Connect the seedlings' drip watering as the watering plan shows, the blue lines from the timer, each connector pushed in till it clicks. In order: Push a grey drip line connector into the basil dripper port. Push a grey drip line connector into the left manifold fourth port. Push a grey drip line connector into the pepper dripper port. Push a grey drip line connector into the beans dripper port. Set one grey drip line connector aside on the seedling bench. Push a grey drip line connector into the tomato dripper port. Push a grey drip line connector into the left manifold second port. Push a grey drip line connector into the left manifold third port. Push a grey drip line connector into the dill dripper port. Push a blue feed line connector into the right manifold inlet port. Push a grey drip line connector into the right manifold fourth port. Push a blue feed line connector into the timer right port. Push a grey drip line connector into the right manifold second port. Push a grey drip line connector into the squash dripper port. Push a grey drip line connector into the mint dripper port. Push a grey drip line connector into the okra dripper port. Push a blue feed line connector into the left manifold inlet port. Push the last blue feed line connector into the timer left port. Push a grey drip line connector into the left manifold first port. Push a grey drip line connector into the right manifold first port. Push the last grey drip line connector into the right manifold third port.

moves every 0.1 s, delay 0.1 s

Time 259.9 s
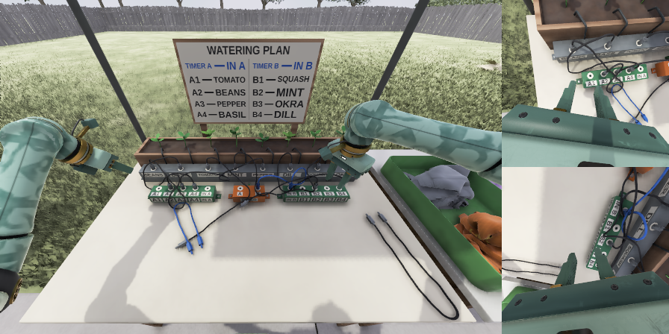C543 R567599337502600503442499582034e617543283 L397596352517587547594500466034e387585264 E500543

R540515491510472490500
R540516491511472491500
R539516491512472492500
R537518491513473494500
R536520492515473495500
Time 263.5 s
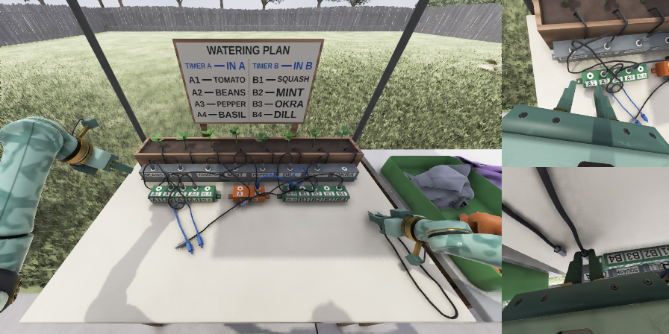C543 R610635330493575565401500489013e638550240 L397596352517587547594500466034e387585264 E500543

R501477507484521501500
R500478508484524502500e495497524
R499480509485526503500
R499482509486527503500
R499485509487528505500
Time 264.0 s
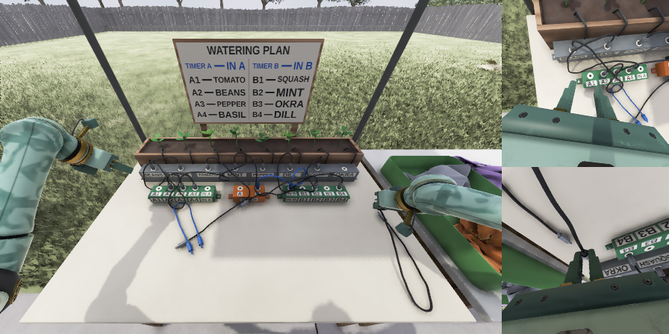C543 R610624334512590541404500528013e636548249 L397596352517587547594500466034e387585264 E500543

R498485510488528506500
R498486510488528507500
R497487511489528508500
R496488511491528509500
R496489511492528509500
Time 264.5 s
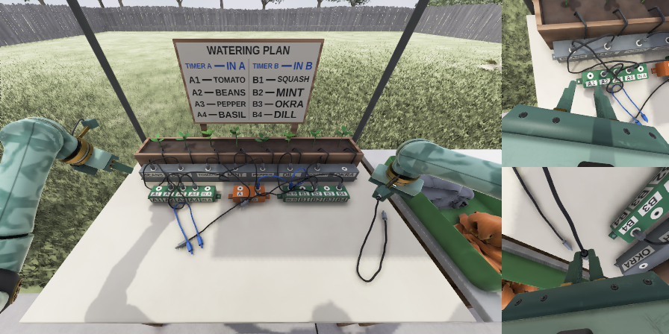C543 R609617339513598513429500571013e630548264 L397596352517587547594500466034e387585264 E500543

R496489511493528510500
R495490512494528511500
R495490512496527511500
R495491513497527511500
R495492513499527511500
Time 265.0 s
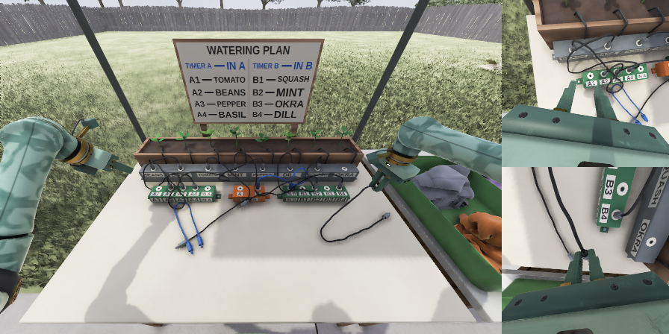C543 R606612345497600499472501596013e624547274 L397596352517587547594500466034e387585263 E500543

R495492514500527512500
R495492515501528512500e497496504
R495493516501527512500
R495494516503527511500
R495494517504527511500
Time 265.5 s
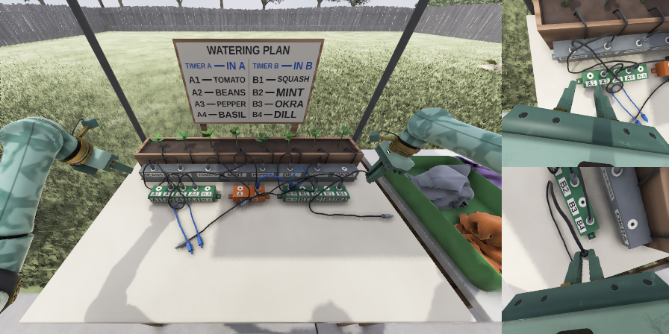C543 R604608353477597504522501598013e621545278 L397596352517587547594500466034e387585264 E500543

R496494517505528511500
R497495518506527510500
R497496518508527509500
R498496519509528509500
R498497519509528508500
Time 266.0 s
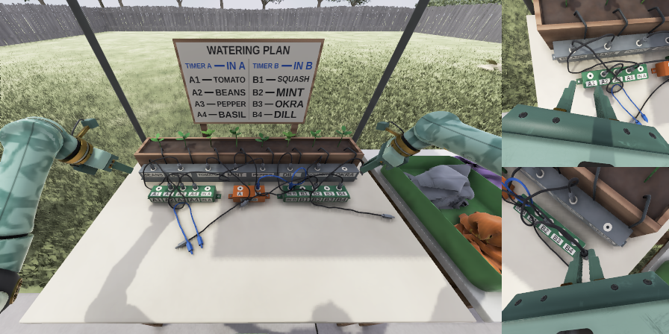C543 R601606363468590528566500575013e623547275 L397596352517587547594500466034e387585263 E500543

R499498519510527507500e506499492
R499500520511527506500e505498493
R500501520511527505500
R501504520510526504500
R501507520510525503500
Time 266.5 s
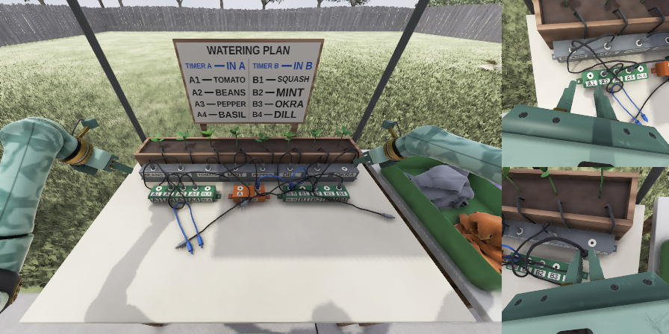C543 R601606373480580557594500533013e626547272 L397596352517587547594500466034e387585264 E500543

R500511517509521501500
R500514515508517500500
R500515512506512500500
R500515509503507500500
R501510505
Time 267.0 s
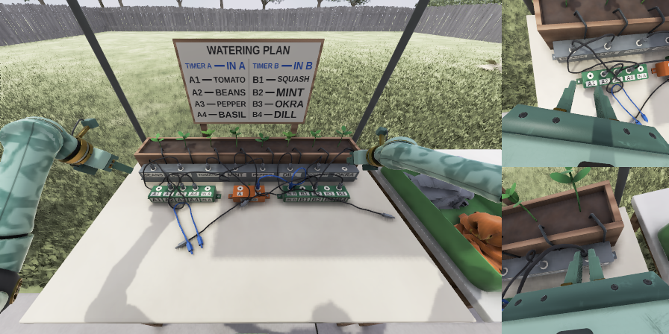C543 R602613382498572570600501502013e622551276 L397596352517587547594500466034e387585264 E500543

hold
hold
hold
R500499499500501499500
hold
